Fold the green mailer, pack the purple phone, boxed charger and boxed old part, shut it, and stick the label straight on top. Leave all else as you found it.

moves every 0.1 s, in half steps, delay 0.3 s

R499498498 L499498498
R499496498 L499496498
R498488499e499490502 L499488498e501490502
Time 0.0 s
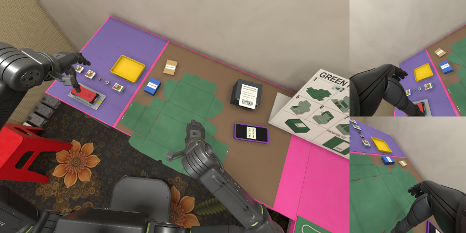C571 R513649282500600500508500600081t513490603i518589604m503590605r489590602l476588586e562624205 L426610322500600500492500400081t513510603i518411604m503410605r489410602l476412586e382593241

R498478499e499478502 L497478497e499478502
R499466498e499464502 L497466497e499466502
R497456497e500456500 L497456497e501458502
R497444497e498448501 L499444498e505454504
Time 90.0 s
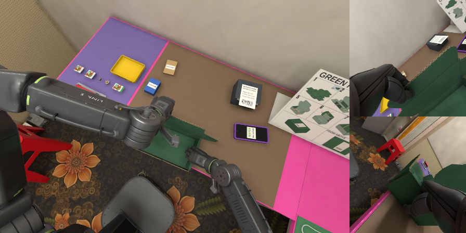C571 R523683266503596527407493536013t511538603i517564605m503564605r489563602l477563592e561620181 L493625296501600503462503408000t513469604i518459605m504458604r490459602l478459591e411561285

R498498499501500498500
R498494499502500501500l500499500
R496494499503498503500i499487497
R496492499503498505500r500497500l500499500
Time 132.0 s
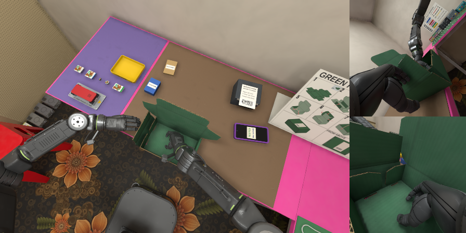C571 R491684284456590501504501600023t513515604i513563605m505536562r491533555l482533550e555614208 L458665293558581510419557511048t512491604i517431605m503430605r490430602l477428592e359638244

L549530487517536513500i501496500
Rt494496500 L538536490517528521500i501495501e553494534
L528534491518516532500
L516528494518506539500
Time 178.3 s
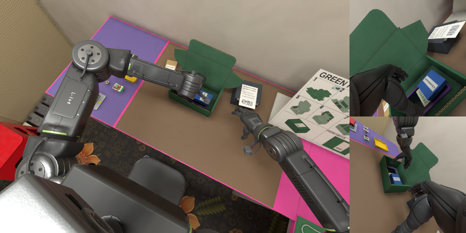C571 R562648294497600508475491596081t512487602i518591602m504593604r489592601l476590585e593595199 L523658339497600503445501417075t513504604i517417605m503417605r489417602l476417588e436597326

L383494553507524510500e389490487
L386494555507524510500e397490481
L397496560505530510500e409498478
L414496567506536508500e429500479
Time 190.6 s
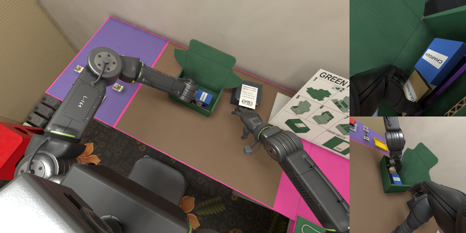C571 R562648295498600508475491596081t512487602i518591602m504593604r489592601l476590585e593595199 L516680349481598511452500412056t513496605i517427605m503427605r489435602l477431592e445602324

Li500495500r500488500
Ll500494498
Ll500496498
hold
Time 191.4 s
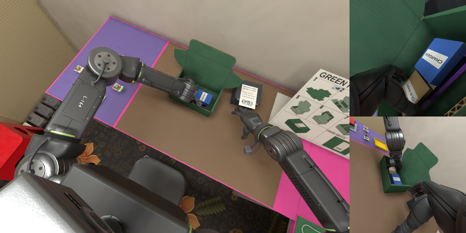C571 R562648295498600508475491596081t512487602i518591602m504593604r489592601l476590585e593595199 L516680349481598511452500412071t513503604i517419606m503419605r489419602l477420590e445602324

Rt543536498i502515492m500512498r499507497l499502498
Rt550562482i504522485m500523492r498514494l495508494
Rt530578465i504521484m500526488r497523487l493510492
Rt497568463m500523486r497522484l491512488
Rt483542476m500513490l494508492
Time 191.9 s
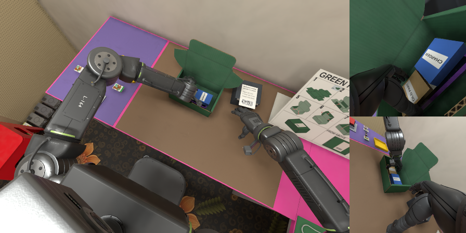C571 R562648295498600508475491596081t522492604i518595601m504594604r489593601l477589585e593595199 L516680349481598511452500412071t513503604i517419606m503419605r489419602l478421590e445602324

Ri500503497m500507493
Rt492507497i500502497m500501498r499502497l498503497
Rt494503499i500502497m500499500l499502498 L496494499
Rm500502497l499502498 L495474496498498499500
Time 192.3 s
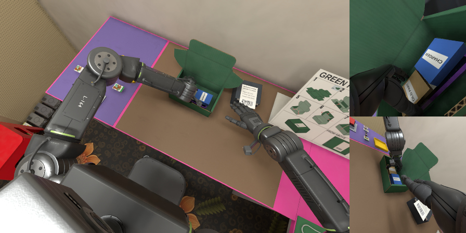C571 R562648295498600508475491596031t557579567i522618584m503627588r486619585l468600576e593595199 L516680349481598511452500412071t513503604i517419606m503419605r489419602l478421590e445602324

Rt500501500r500501500 L495452496
Rt500501499l500502498 L494434492
Rt500501499 L491422489501502498500e477450502
Rt499501499m500503496r500500499l500502498 L480414484501506496500
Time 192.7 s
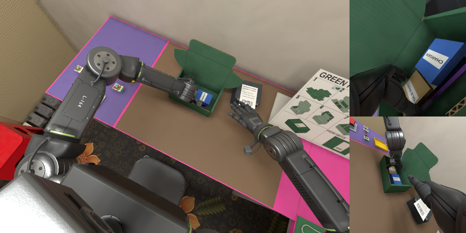C571 R562648295498600508475491596023t548586563i522619584m503624591r485621582l467603573e593595199 L516678349481598511452500412071t513503604i517419606m503419605r489419602l478421590e444601324

Rt501500500r500499500 L467412486505510491500
L453432497507516483500
Rr500499500 L443458509509524478500
Rt499500500r500499500 L437476517510528474500e382500505
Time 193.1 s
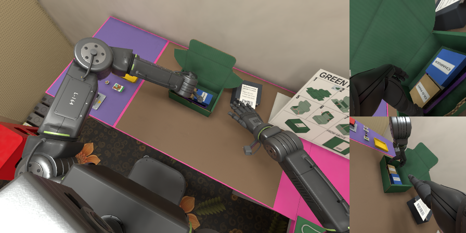C571 R562648295497600508475491596023t548587562i522619584m503626590r485622582l467604571e593595199 L515665347483598511451501413071t513503604i517419606m503419605r489419602l478421590e440593324

Rt499500500r500503496 L436482521512530472500e380510499
Rt498501500 L436484519513530470500e380516490
L436486519513530470500e382526483
L438484520513530470500e384530475
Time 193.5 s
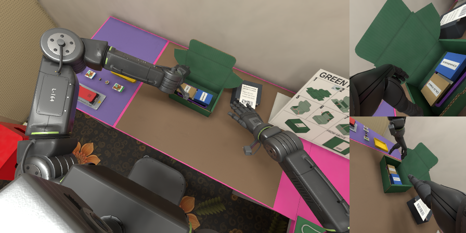C571 R562648295498600508475491596023t548587563i522619584m503626589r486618587l467604571e593595199 L506656348497598518441513420071t513503604i517419606m503419605r489419602l478421590e422588326

L439484522513528470500t500497500i500502500m500503500r500503500l499504502e392538469
Rt501500500r500499500 L446482528512518466500t500491500i500508500m500509500r500509500l499506502e403546468
Rr500502497e501496504 L456480531511504463500t500498500i500501500m500501500r500505500l499501501e424556468
L469480535509490463500t500493500i500503500m500502500r500505500l500501500
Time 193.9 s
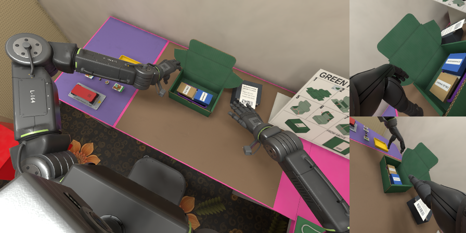C571 R562648295497600508475491596023t547587563i522619584m503626589r486619585l467604571e593595198 L496653352519595524431531435071t513503604i517419606m503419605r489419602l478421590e400592323

R498498501502502501500t499500500r499504495 L482484534506480464500t500497500i500503500m500504500r500503500l500502500
R490480514508508500500 L490482535504476464500t500496500i500503500m500505500r500504500
R482462528516514503500 L492482535505474462500t500497500i500504500m500505500
R471444544524520503500 L492480535505474462500t500499500i501500500m501500500
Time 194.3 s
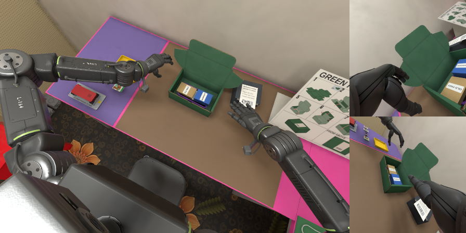C571 R562648295498600508475491596023t548587562i522619584m503626589r486618586l467604571e593595199 L488649358541587529436550441062t513498605i517423606m503423605r489425602l477424591e384601317

R461434557530526503500 L492480535505474462500t500493500i500503500m500501500
R454432572532528503500m500499500 L494480536505474462500t500499500i500501500m500501500
R448436585530528503500m500503496 L494482534505474462500t500497500
R446448599524524503500 L494482534505474462500t499502500i500501500
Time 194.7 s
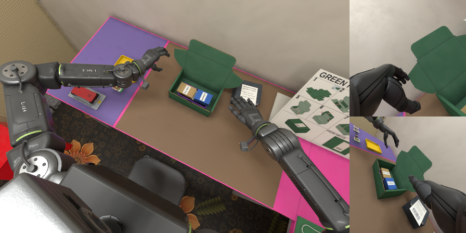C571 R559642300497599517483483597023t547587562i522619584m503626589r485619585l467604571e593594201 L487645364554575539458563435053t513493605i517427606m503428605r489429602l477428592e382610316

R444460607520520502500e475480624 L494482534505474462500m500501500
R444468613517518499500m500503496 L494482534505474462500
R444472613515518498500 L495482532504476464500e529526508
R446474607513518498500m500499500 L494482529504476466500
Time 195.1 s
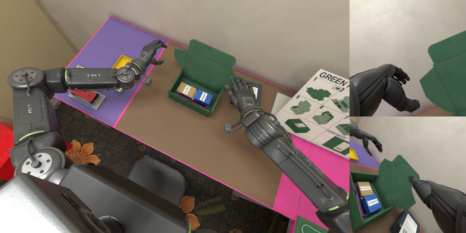C571 R551631315500594534500466594023t547587562i522619583m503626590r485619585l467604571e592591215 L486642371562560550485572432049t513490605i517429606m503429605r489429602l477428592e384617315

R451476598511516499500m500503497r500499500 L497484526505478468500
R460480582511512499500r500502497 L498486522505482474500
R470486560509510498500r500503496 L497490516503486482500
R484492533m500500499 L498492506501492490500
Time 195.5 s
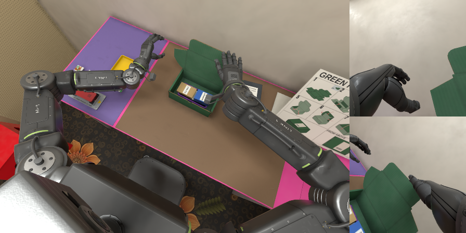C571 R541625336505591542510458590023t547587562i522619583m503626590r485619585l467604571e585588238 L485638378566544561512574433050t512492605i517429606m503430605r489429602l477428592e388622316

Rm500500499
L501498498
Rm500499500
R501500498m500503496
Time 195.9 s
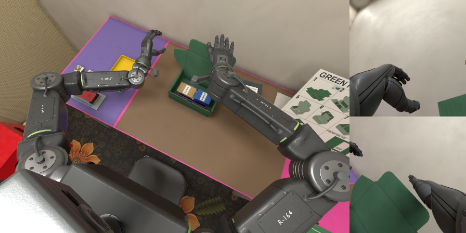C571 R535623348508589545516454587024t547587562i522619583m503628587r485619586l467604571e577588250 L485636382565535568527572437050t512492605i517429606m503430605r489429602l477428592e392625317

hold
hold
Rr500499500 L503498497
Rr500502497
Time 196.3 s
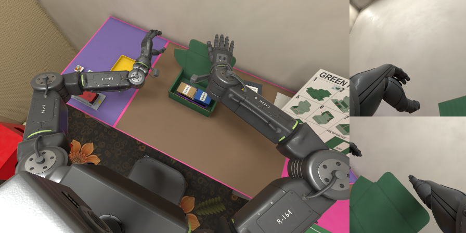C571 R535622349508588546516453587022t547587562i522620583m503624591r485619585l467604571e577588251 L485636382565534568529572437050t512492605i517429606m503430605r489429602l477428592e392625317

L503498497
L501498496
hold
Rm500499500
Rm500503496
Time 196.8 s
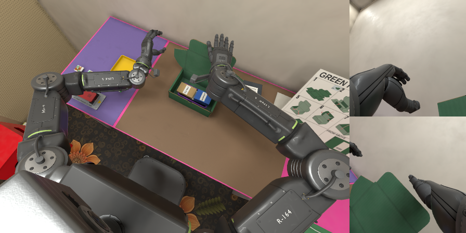C571 R535623349509588546516453587023t547587562i522620583m503626589r486619586l467604571e577588251 L485636382565534568528572437050t512492605i517429606m503430605r489429602l477428592e392626317

R501508496m500503496e497500503
R501522496e499508504
R499536496i500501498e501518504
R497542495502500499500e500524506
R493540488507500496500
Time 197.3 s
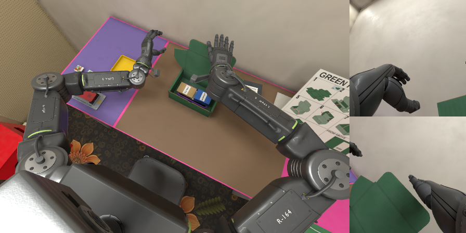C571 R535623349509588546516453587023t547587562i522620582m503626590r486619585l467604571e577588251 L485636382565534568528572437050t512492605i517429606m503430605r489429602l477428592e392626317

R488532476515500492500
R486530469522500488500
R483538464527500485500i500501499m500503496r500503496
R484550470525500486500
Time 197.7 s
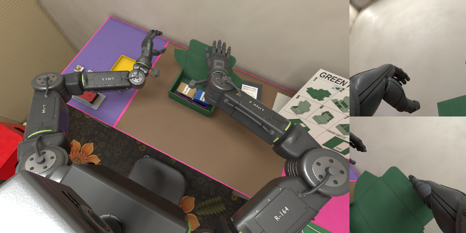C571 R535629349509588547516452587023t547587562i522619583m503626589r486619585l467604571e577592251 L485636382565534568528572437050t512492605i517429606m503430605r489429602l477428592e392626317

R490562478522500488500i500497503m500502497
R495574488515500490500i501497502m500498502r499500499l500499501e496556505
R501584496510500493500i501497502m501497502r500497502e491554508
R504586507507500496500i501497502m501497503r500497503l500498502 L503502505500500500500
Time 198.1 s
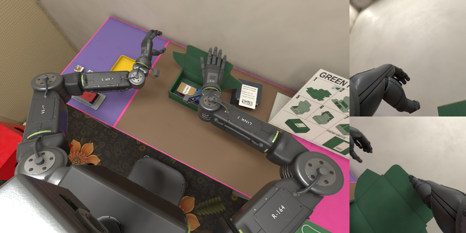C571 R532634343517577561511437577026t547587562i522622579m503629585r486622582l466605570e579600250 L485636382565534568528572437050t512492605i517429606m503430605r489429602l477428592e392626317

R505568510505500497500i500499501m501497502r499499499l500499501
R505554506502500499500i500501500m500501497r499501497 L499496496
R505538504m500502495r499501496
R502516501i500500501
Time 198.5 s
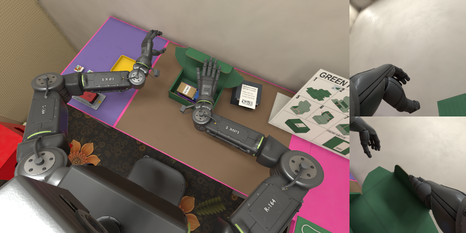C571 R531646342522568570506428569024t547587562i523620581m504628587r486621583l467603572e578610251 L485636382565534568528572437050t512492605i517429606m503430605r489429602l477428592e392626317

R499490498i500500501m500502496r500501497l499500498
R496462491497500503500m500501500r501500500l499500498e507470498
R494438486495500503500r501499502l499500498e509456496
R498422479492498506500i500501499l499501497e517442486
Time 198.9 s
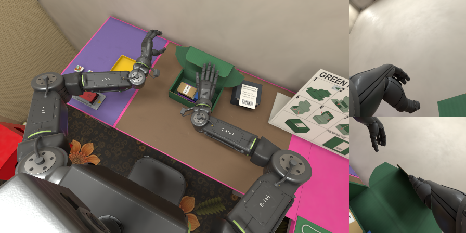C571 R532653343522567571506427568025t547587562i523621581m504628586r485621582l467603573e577615252 L485636382565534568529572437050t512492605i517429606m503430605r489429602l477428592e392626317

R504412472491498510500i500501498r500500501l499502496
R515420463490498514500l499502495
R525438457494498515500l500502496
R526458460496498513500i500501499r500501499l500502498
